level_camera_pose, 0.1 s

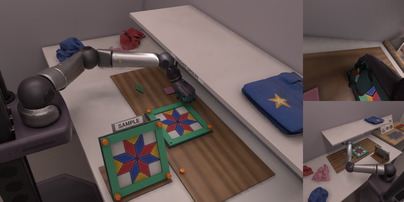R 214 823 997, 0 100 0, 92 0 -39, 4, tips 17 33 106, 18 59 108, 6 45 63, -10 43 56, -22 42 51. Base. Camera 851, 4 64 77, 100 -7 0
R553706499500600500592500461004t500500500i500500500m500500500r500500500l500500500 B500500500

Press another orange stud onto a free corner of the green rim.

R553703499500600500592500461000t501511494i503488493r500499500l501499501
